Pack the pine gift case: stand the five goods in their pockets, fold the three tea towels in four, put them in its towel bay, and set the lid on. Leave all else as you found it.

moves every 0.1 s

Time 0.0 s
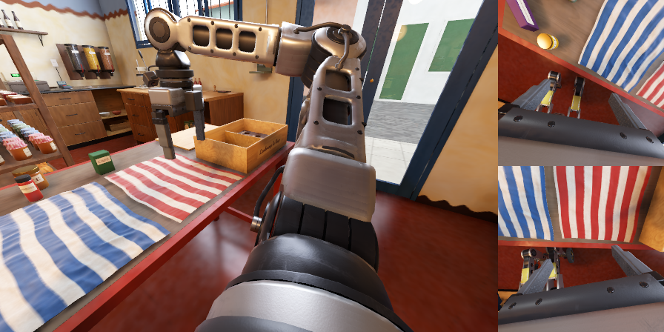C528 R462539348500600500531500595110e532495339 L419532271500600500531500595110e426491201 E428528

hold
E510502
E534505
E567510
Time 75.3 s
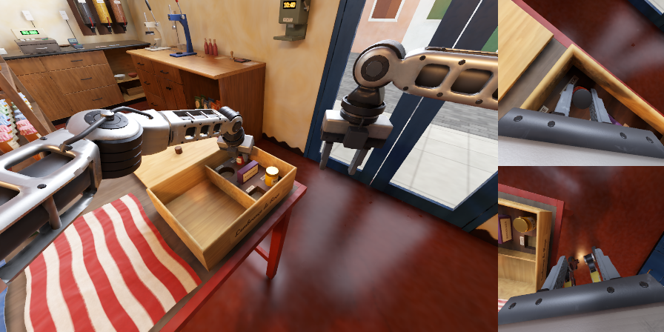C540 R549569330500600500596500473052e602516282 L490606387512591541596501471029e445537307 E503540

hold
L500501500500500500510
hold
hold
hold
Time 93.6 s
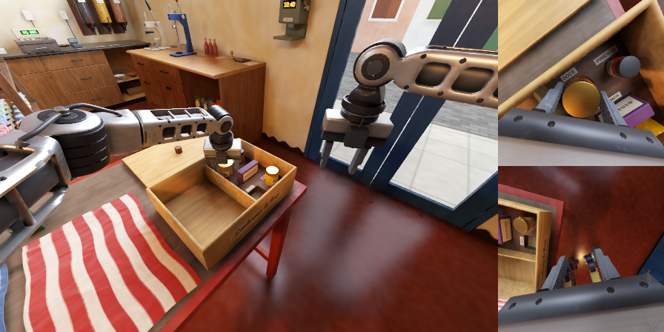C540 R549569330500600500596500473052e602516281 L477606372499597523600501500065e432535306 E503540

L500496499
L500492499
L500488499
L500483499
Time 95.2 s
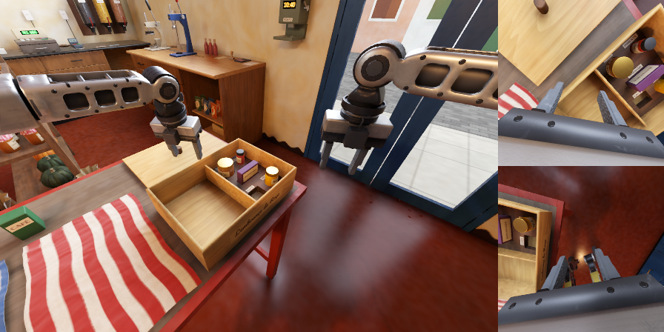C540 R549569330500600500596500473052e602516281 L449582359501598518598503483065e404522296 E503540

L454499483497508501500
L454499482497508501500
L454499482498508501500e471498473
L454499483498507501500
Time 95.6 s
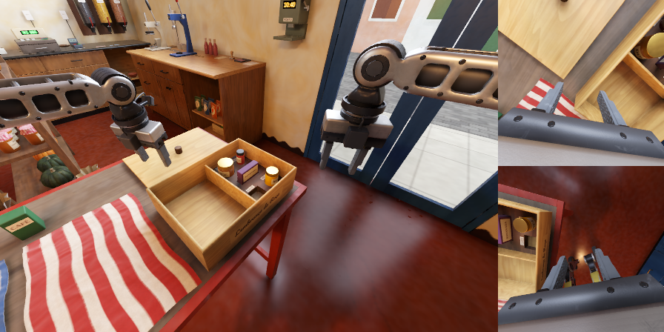C540 R549569330500600500596500473052e602516281 L429581351501599515596503471065e389522284 E503540

L455498483497507501500
L454499483497508501500
L454499483497508501500
L454499482497507501500
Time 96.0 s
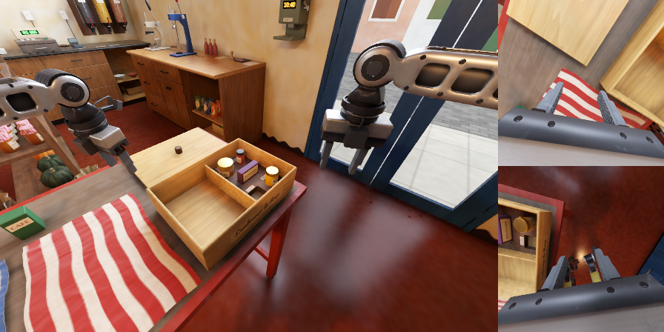C540 R549569330500600500596500473052e602516281 L409581343502599510591502460065e380524273 E503540

L454498483498507501500
L454498483498508501500
L454498482497508501500
L454499483497508501500
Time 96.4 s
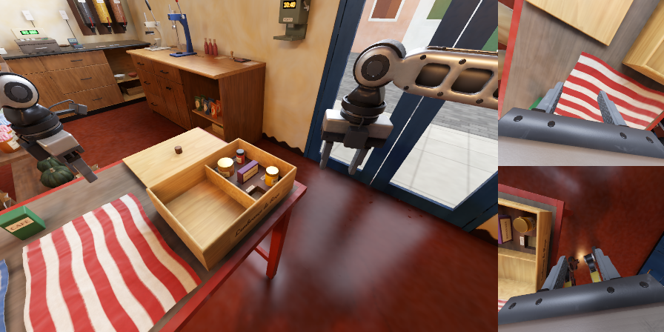C540 R549569330500600500596500473052e602516281 L388580335502600506586502449065e374526262 E503540

L454499483497507501500
L454499482498507501500e494500483
L455499483498508502500
L457500483498508502500
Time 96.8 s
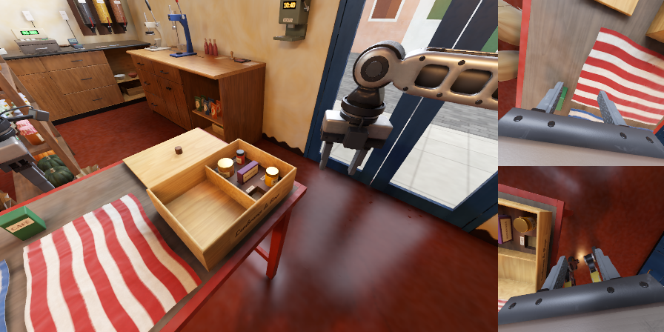C540 R549570330500600500596500473052e602516282 L371580329501600504580501441065e371527255 E503540

L459503484498506501500
L463506486498505501500
L468508487498504501500
L474511489499503501500
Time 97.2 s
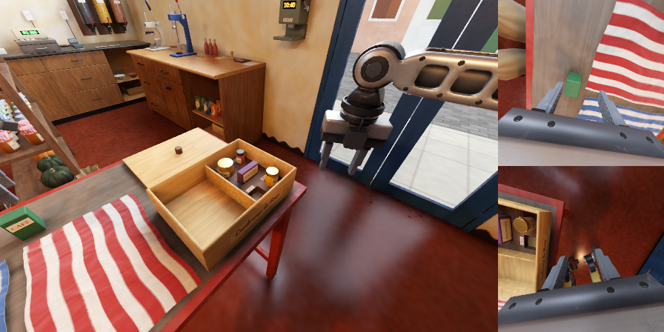C540 R549570330500600500596500473052e602516281 L354582322500600500575500434065e370528252 E503540

L480513491500502500500
L486513493500501500500
L490511495
L493509497
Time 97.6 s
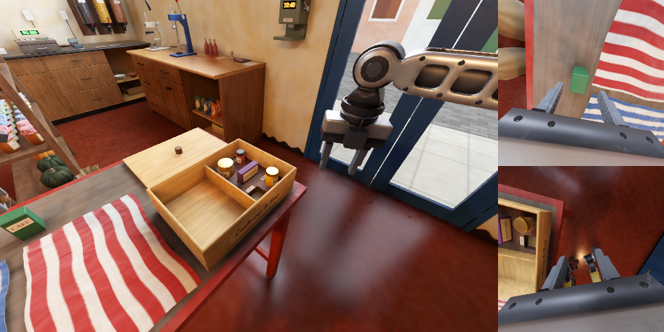C540 R549570330500600500596500473052e602516281 L347588319500600500574500433065e370529250 E503540

L496506498
L498503499
hold
hold
hold
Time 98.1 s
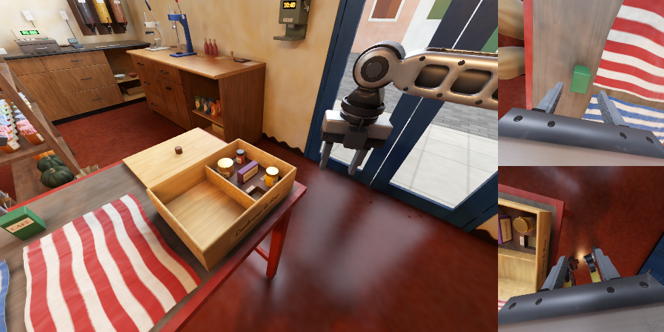C540 R549570330500600500596500473052e602516281 L346589318500600500574500433065e370530250 E503540

L500503500
L500506500
L499511499
L499515499500500500497
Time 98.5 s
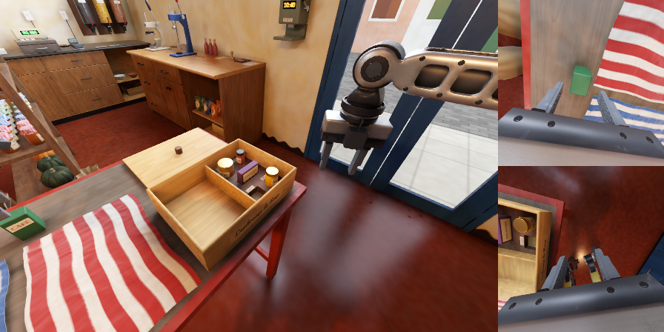C540 R549570330500600500596500473052e602516281 L346593318500600500574500433065e370530250 E503540

L500518500
L500520500
L499520499
L499519499
